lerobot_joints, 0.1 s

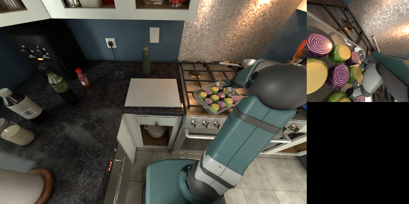R joints 33 22 104 15 -25, 555 -324 994, -6 -26 -96, 97 -23 0, 27, tips 16 18 107, 16 76 107, 6 43 74. Torso joints 592. Base. Head 0 50. Camera 17 173 1539, 64 0 -77, 0 -100 0
{"j1.pos": 33.2, "j2.pos": 22.1, "j3.pos": 103.8, "j4.pos": 14.5, "j5.pos": -24.8, "grip.pos": 28, "thumb_x.pos": 16.0, "thumb_y.pos": 17.6, "thumb_z.pos": 106.6, "index_x.pos": 16.2, "index_y.pos": 75.9, "index_z.pos": 107.0, "middle_x.pos": 6.5, "middle_y.pos": 43.4, "middle_z.pos": 73.8, "t1.pos": 591.6, "forward.pos": 0.0, "left.pos": 0.0, "turn_left.pos": 0.0, "pan.pos": 0.1, "tilt.pos": 50.0}

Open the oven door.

{"j1.pos": 33.1, "j2.pos": 19.0, "j3.pos": 101.9, "j4.pos": 19.0, "j5.pos": -24.2, "grip.pos": 28, "thumb_x.pos": 15.9, "thumb_y.pos": 17.5, "thumb_z.pos": 106.6, "index_x.pos": 15.7, "index_y.pos": 76.0, "index_z.pos": 107.0, "middle_x.pos": 6.5, "middle_y.pos": 43.4, "middle_z.pos": 74.0, "t1.pos": 591.6, "forward.pos": 0.0, "left.pos": 0.0, "turn_left.pos": 0.0, "pan.pos": 0.1, "tilt.pos": 50.0}
